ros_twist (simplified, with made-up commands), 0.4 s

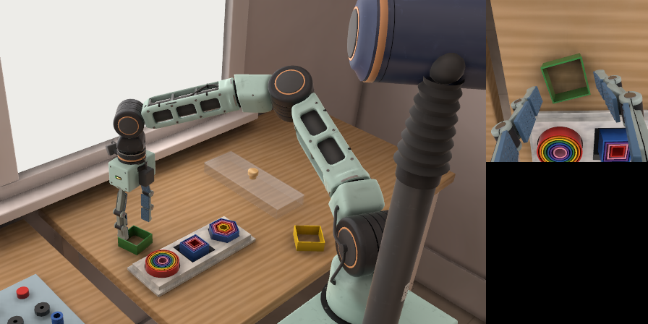R 596 111 68, 0 -1 -100, 25 -97 1, 73. Base. Camera -376 784 970, 58 -62 -52, -70 -71 7

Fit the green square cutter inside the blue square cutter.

twist: {linear: {x: 0.002, y: 0.002, z: -0.048}, angular: {x: 0.00, y: 0.00, z: 0.00}}
gripper: {position: 0.073}
cmd_vel: {linear: {x: 0.000, y: 0.000}, angular: {z: 0.000}}
